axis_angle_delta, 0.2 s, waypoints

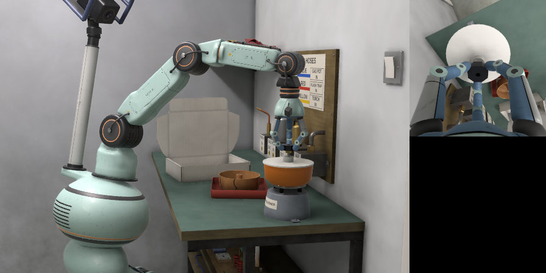R 208 -567 220, 1 0 -100, -12 99 0, 32, tips 0 -23 146, 20 12 146, -22 13 146. Base. Camera -1019 -1563 477, 66 74 -15, 75 -66 0

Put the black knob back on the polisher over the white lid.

position: 0.0 0.0 -0.3; rotation: -0.76 0.64 -0.15 0.5; gripper: 1.7; thumb: 0.0 2.3 -1.1; index: -3.0 -1.5 -1.8; middle: 3.0 -1.8 -1.9
base: 0.0 -0.1 0.0
